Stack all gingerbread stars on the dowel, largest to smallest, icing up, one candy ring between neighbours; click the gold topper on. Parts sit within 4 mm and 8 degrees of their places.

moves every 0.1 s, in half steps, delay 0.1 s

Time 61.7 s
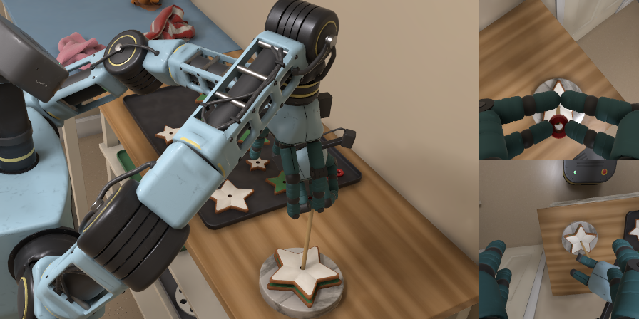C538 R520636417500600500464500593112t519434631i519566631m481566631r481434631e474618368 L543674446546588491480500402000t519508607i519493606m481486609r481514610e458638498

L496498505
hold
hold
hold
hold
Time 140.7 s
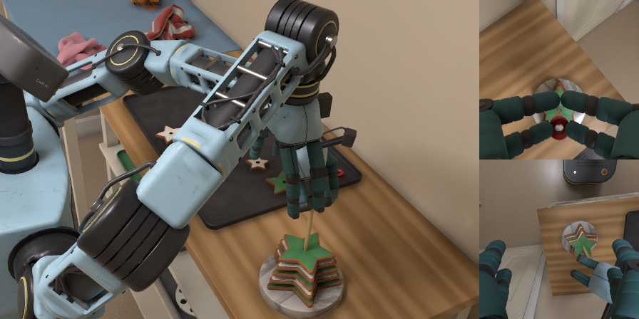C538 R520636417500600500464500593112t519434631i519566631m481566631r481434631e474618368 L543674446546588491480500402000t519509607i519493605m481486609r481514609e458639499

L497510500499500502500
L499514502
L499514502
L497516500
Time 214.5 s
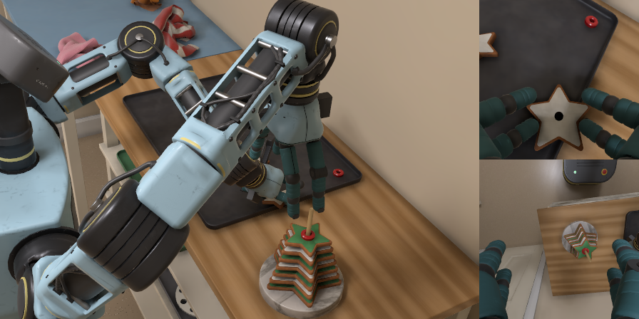C538 R520636417500600500464500593112t519434631i519566631m481566631r481434631e474618368 L531722508549573548581481445041t519528613i519471613m481471613r481529613e456651534

hold
L499500502t500497497i500503497
Lt500491496i500509496
Lt500491497
L499498502t500501501i500501500m500503499r500497499
Lt500502501i500500501m500506498r500494498
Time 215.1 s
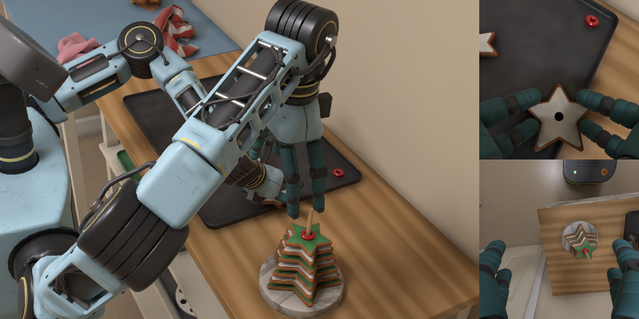C538 R520636417500600500464500593112t519434631i519566631m481566631r481434631e474618368 L531722509549573548581481445028t519521609i519477610m481471613r481529613e456651534

Lt500501500i500502499m500510496r500490496
Lt500498498i500504498
Li500504498
hold
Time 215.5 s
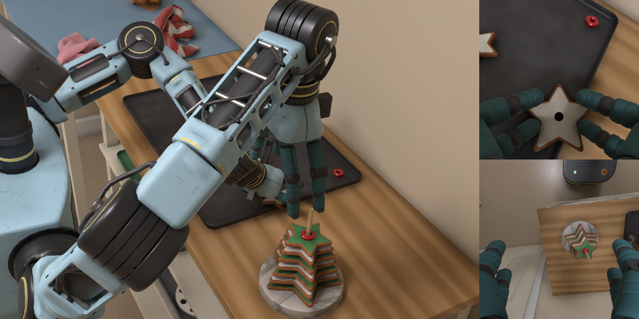C538 R520636417500600500464500593112t519434631i519566631m481566631r481434631e474618368 L531722509549573548581481445027t519522610i519479609m481472613r481527613e456651534

Li500501500
hold
L499482502
L497460500
L497426500500508500500
L497398500503520500500
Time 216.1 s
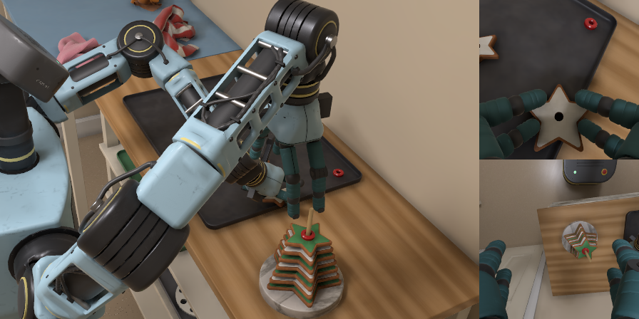C538 R520636417500600500464500593112t519434631i519566631m481566631r481434631e474618368 L531720509549573548581481445024t519522609i519481609m481472613r481527612e455650534

L500380500506530499500e455444526
L500374500508540499500e448444529
L500376490508544499500
L501382478510546500500
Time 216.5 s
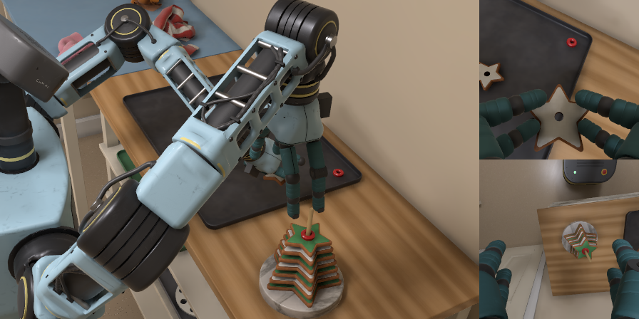C538 R520636417500600500464500593112t519434631i519566631m481566631r481434631e474618368 L531703508556572542573482434024t519522609i519481609m481472613r481527612e449642538

L504396458510546497500
L507412438510546497500
L510430420510548497500
L510442410508548499500
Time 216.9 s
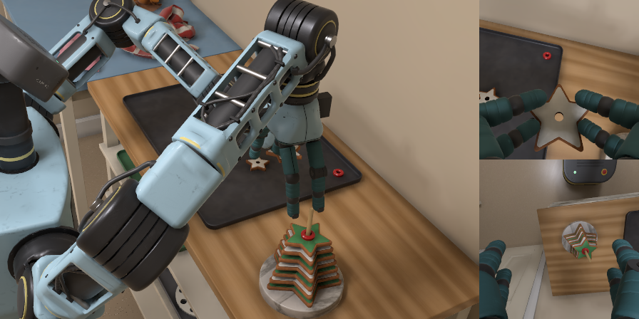C538 R520636417500600500464500593112t519434631i519566631m481566631r481434631e474618368 L532686503565569530554486417024t519522609i519481609m481472613r481527612e443636540

L511448406508548499500
L511452403508548499500
L510454400510548497500
L510458397510548497500e518492463
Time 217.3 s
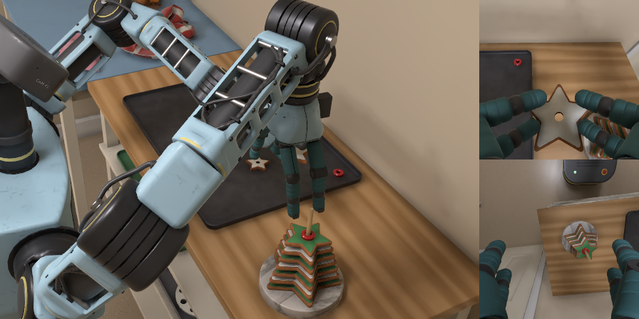C538 R520636417500600500464500593112t519434631i519566631m481566631r481434631e474618368 L535677488571568516531490405024t519522609i519481609m481472613r481527612e444635536

L511466393510548497500e521496458
L511476386508548499500e528500453
L512488378508548499500
L511498376507546498500
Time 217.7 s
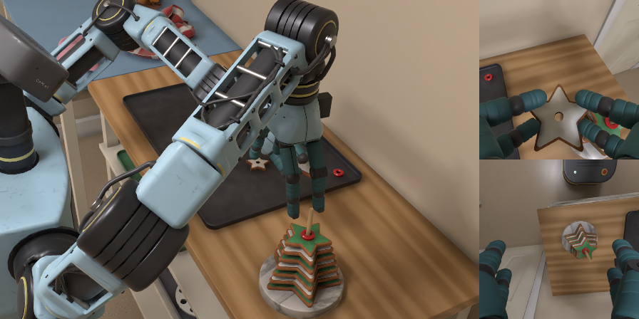C538 R520636417500600500464500593112t519434631i519566631m481566631r481434631e474618368 L537672471574567501505496400024t519522609i519481609m481472613r481527612e448634530

L510504384505538496500
L508506403504528498500
L505504434
hold
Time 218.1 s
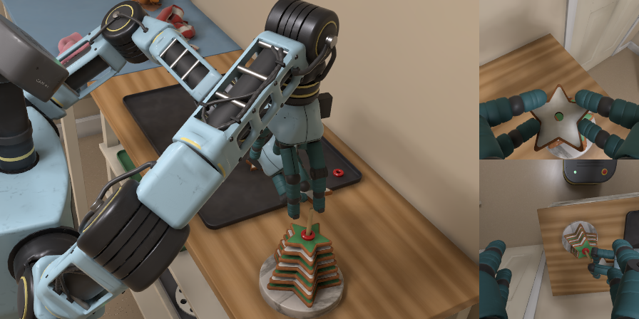C538 R520636417500600500464500593112t519434631i519566631m481566631r481434631e474618368 L539672452573567488484500401024t519522609i519481609m481472613r481527612e453635521

L498500486498504499500
hold
hold
hold
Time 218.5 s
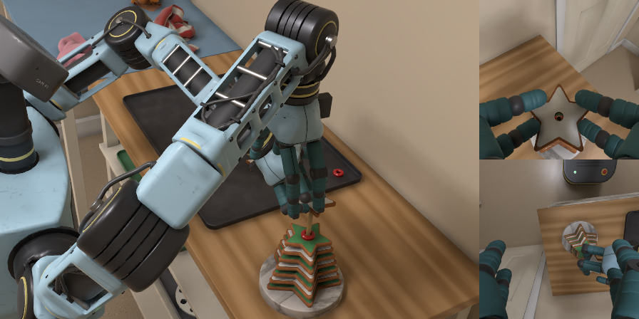C538 R520636417500600500464500593112t519434631i519566631m481566631r481434631e474618368 L540672447573567485480500402024t519522609i519481609m481472613r481527612e455636518

hold
hold
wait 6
L496502502
L496506502
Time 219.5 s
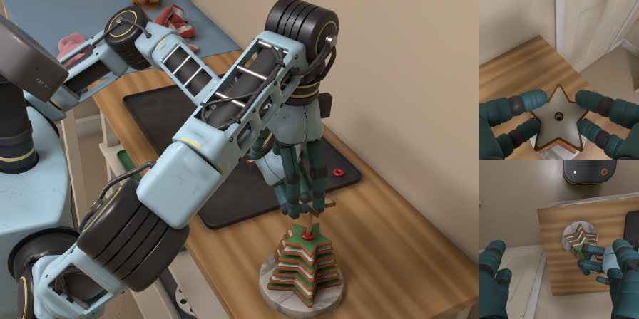C538 R520636417500600500464500593112t519434631i519566631m481566631r481434631e474618368 L540672447573567485480500402024t519522609i519481609m481472613r481527612e455636518

L496510502
L497512500
L497514500
L497514500
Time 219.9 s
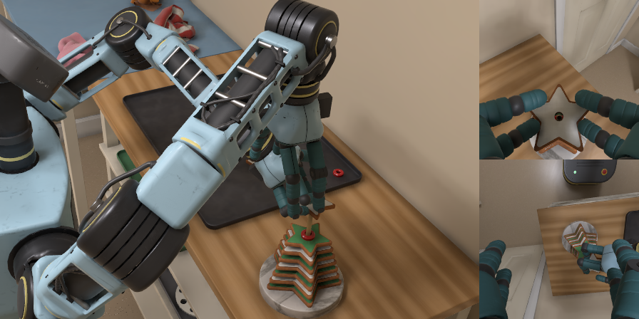C538 R520636417500600500464500593112t519434631i519566631m481566631r481434631e474618368 L539674447573567485480500402024t519522609i519481609m481472613r481527612e455637518

L497514500
L496514502
L496510502
hold
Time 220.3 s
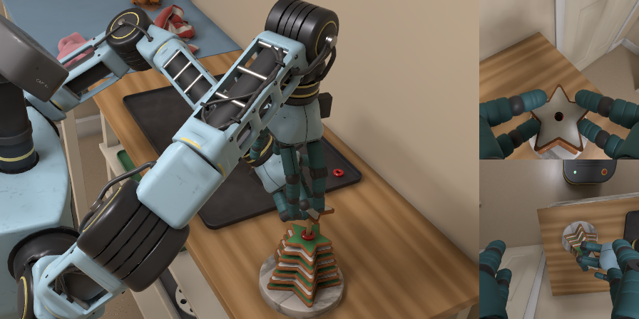C538 R520636417500600500464500593112t519434631i519566631m481566631r481434631e474618368 L539676447573567485480500402024t519522609i519481609m481472613r481527612e455637518

L499502502
hold
hold
hold
hold
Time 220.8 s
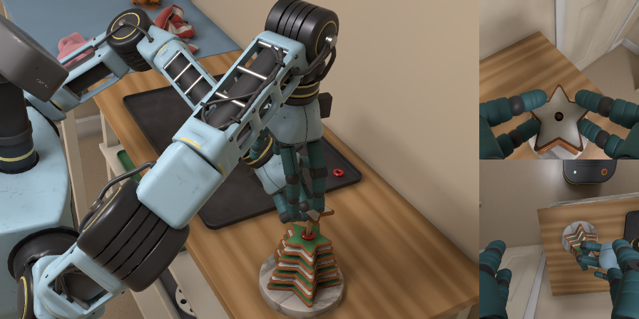C538 R520636417500600500464500593112t519434631i519566631m481566631r481434631e474618368 L540677447573567485480500402024t519522609i519481609m481472613r481527612e455638519

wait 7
L496512502
L496526502
L496546502
L497560500
L496560499
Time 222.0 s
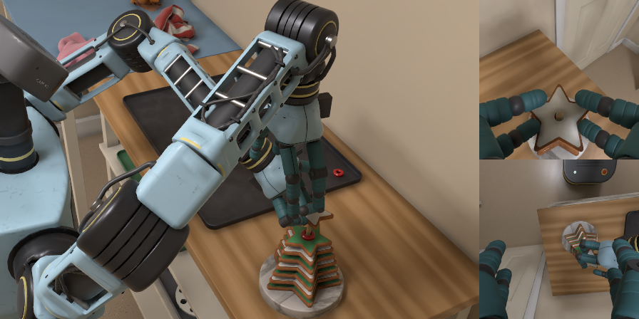C538 R520636417500600500464500593112t519434631i519566631m481566631r481434631e474618368 L540680447573567485480500402024t519522609i519481609m481473613r481527612e456639519

L497552500
L497532500
L496518502
hold
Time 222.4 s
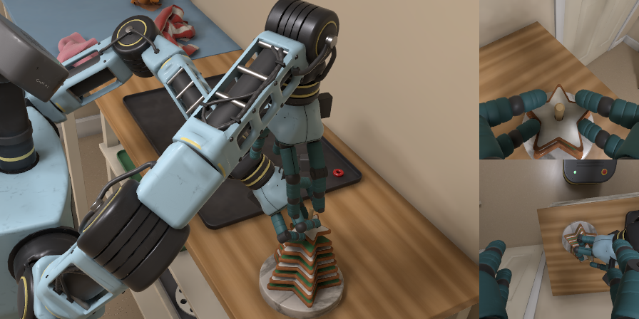C538 R520636417500600500464500593112t519434631i519566631m481566631r481434631e474618368 L540689447573567485480500402024t519522609i519481609m481473613r481527612e457641519

hold
hold
hold
hold
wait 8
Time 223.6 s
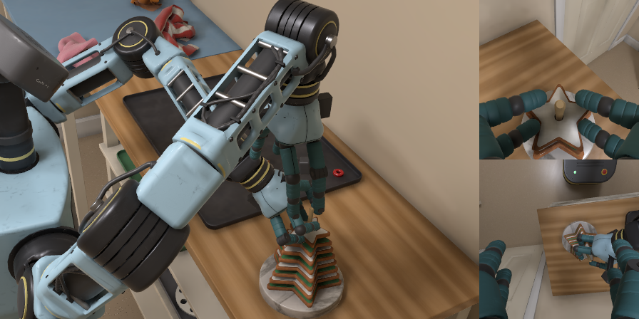C538 R520636417500600500464500593112t519434631i519566631m481566631r481434631e474618368 L539690447573567485480500402024t519522609i519481609m481473613r481527612e458642519

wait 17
L488478503
L472460507t500501502i500498502m500507498r500493498e482474511
L442452521t500505504i500493504m500502500r500498500
L414456540502498501500t500508505i500490505m500498501r500502501
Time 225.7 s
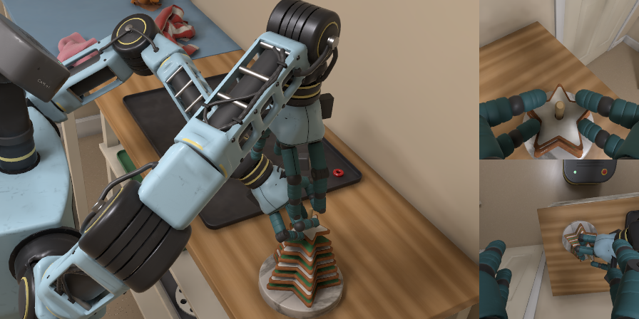C538 R520636417500600500464500593112t519434631i519566631m481566631r481434631e474618368 L538687448573567485480500402025t519522610i519481609m481475612r481525612e457641520

L429476574502496504500i500490503m500494502r500506502
L463496605501494508500i500494502
L502514627501492508500
L523524635500492510500
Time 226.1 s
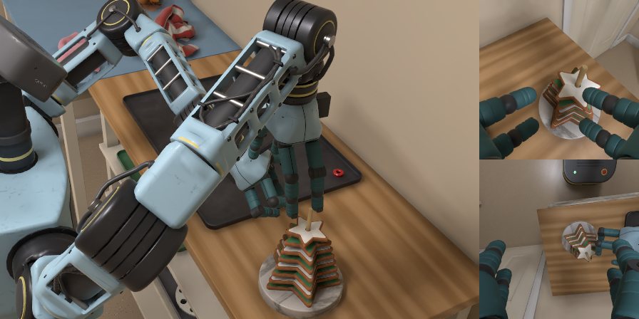C538 R519636417500600500464500593112t519434631i519566631m481566631r481434631e474618368 L528683459572568486482500402042t519529614i519471613m481471614r481529614e450636530

L532528637502492511500
L533528638502492511500
L536528638503490510500e475530553
L536528638503490510500e476528545
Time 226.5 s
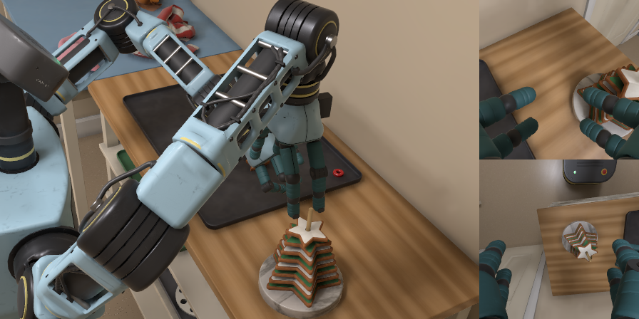C538 R520636417500600500464500593112t519434631i519566631m481566631r481434631e474618368 L534688481569572489486499401043t519530614i519471614m481470614r481530614e445641542

L537528636503490510500
L537528636500490510500
L537528636500490510500
L536528638501490508500
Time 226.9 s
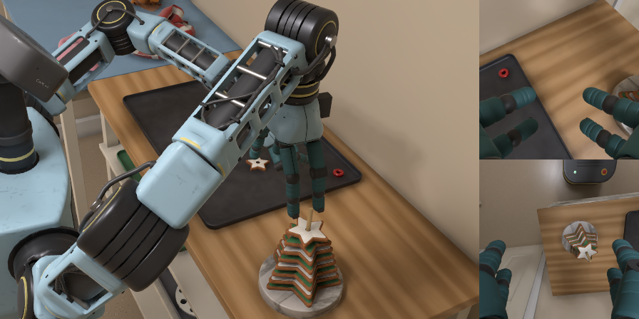C538 R520636417500600500464500593112t519434631i519566631m481566631r481434631e474618368 L540692502565576493491499400043t519530614i519471614m481470614r481530614e441646549

L536528638503490510500
L536528638503490510500
L537528636501490508500
L537528636501490508500
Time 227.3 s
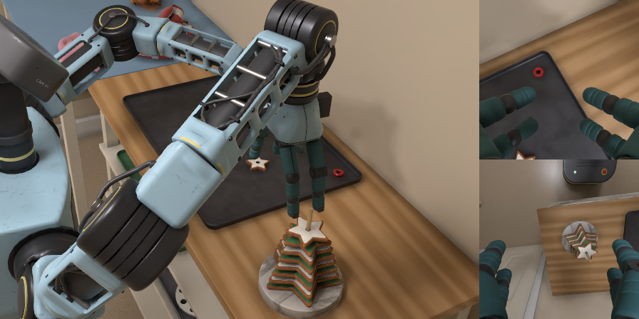C538 R520636417500600500464500593112t519434631i519566631m481566631r481434631e474618368 L546697524561580497496499400043t519530614i519471614m481470614r481530614e441651553

L537528636502490507500
L537526633502492507500
L532522617502494504500
L526518595
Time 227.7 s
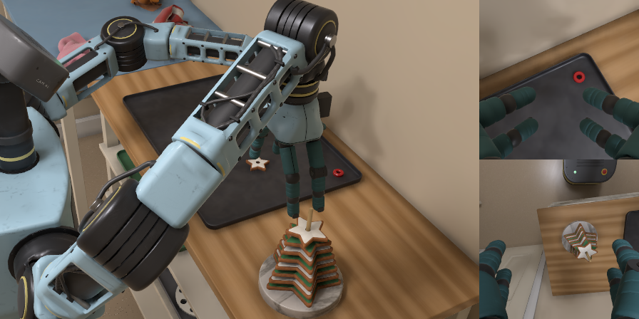C538 R520636417500600500464500593112t519434631i519566631m481566631r481434631e474618368 L552702545557582499500499400043t519530614i519471614m481470614r481530614e444657552

L515512559502496501500
hold
L501500508
L499498502
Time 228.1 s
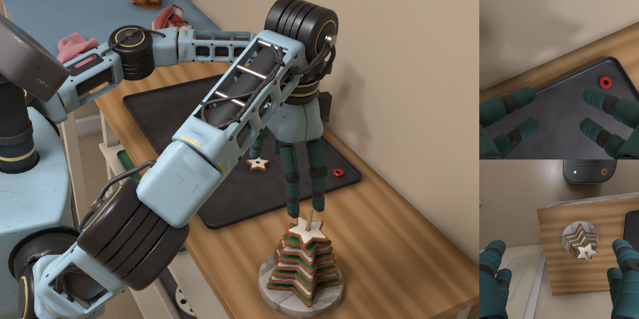C538 R520636417500600500464500593112t519434631i519566631m481566631r481434631e474618368 L555704555556583500502499400043t519530614i519471614m481470614r481530614e447661550

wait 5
L497498498
hold
hold
L498498499
hold
hold
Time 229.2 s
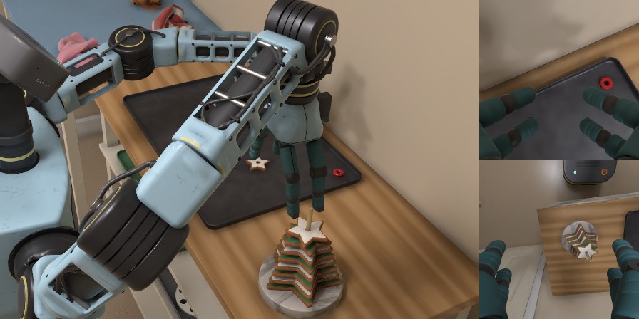C538 R520636417500600500464500593112t519434631i519566631m481566631r481434631e474618368 L555704555556583501502500400043t519530614i519471614m481470614r481530614e448661550

hold
B500503495
B499510482
B498519464
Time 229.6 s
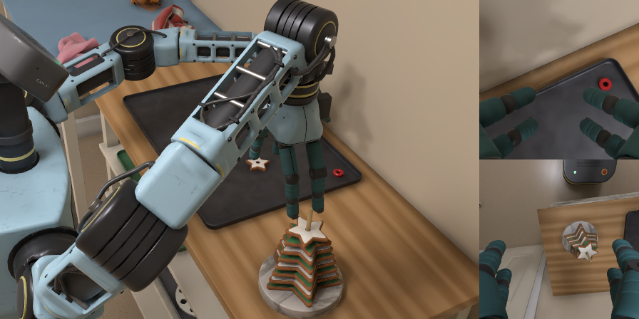C538 R519636416500600500465500594112t519434631i519566631m481566631r481434631e473618368 L556704554556583501501500400043t519530614i519471614m481470614r481530614e448661550

B497528448
B497533439
B497533439
B498529446
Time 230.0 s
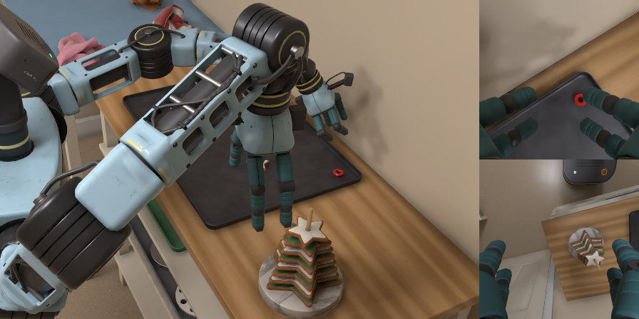C538 R509636410500600500480500598112t519434631i519566631m481566631r481434631e458618369 L566704541555583492486500401043t519530614i519471614m481470614r481530614e458661552

L499500497 B498521460
B499511479
hold
hold
